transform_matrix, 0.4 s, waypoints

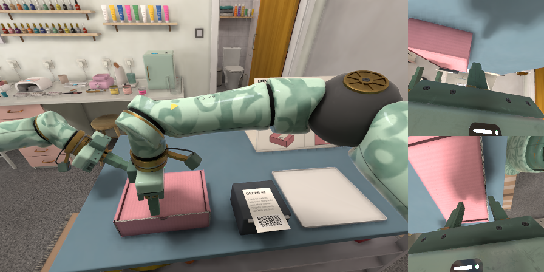R 424 117 960, 4 8 -100, -98 -17 -5, 55. L 552 241 941, 8 -74 -67, 99 10 0, 0. Base. Head 0 35. Camera 163 3 1312, 83 0 -56, 0 -100 0
right matrix: 0.176 -0.984 0.036 0.424 -0.982 -0.173 0.082 0.117 -0.075 -0.049 -0.996 0.960; gripper: 0.055
left matrix: -0.064 0.995 0.078 0.552 0.669 0.101 -0.736 0.241 -0.740 0.005 -0.672 0.941; gripper: 0.000
base: 0.000 0.000 0.000
head: 0.000 0.612

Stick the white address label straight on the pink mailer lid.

right matrix: 0.480 -0.876 0.046 0.423 -0.790 -0.409 0.456 0.009 -0.380 -0.255 -0.889 0.982; gripper: 0.039
left matrix: -0.103 0.994 0.041 0.523 0.926 0.111 -0.361 0.193 -0.363 0.000 -0.932 0.983
head: -0.001 0.613
